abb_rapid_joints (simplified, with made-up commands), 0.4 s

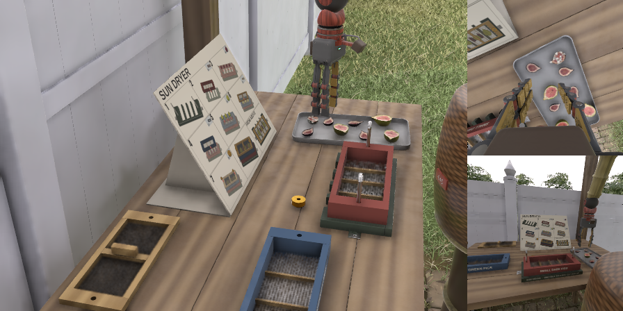R joints 34 13 32 107 2 29 4, 421 -253 89, -1 2 -100, -63 -78 -1, 57. Torso joints 279. Camera 737 1114 672, -4 -88 -47, -100 6 -2
MoveAbsJ [33.5,13.1,32.3,107.1,1.7,28.5,4.0], v10, fine, tool0;
g_MoveTo 57.1;
Set_torso [279.1];

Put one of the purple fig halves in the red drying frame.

MoveAbsJ [36.8,15.6,33.3,105.1,-10.9,25.9,3.5], v150, fine, tool0;
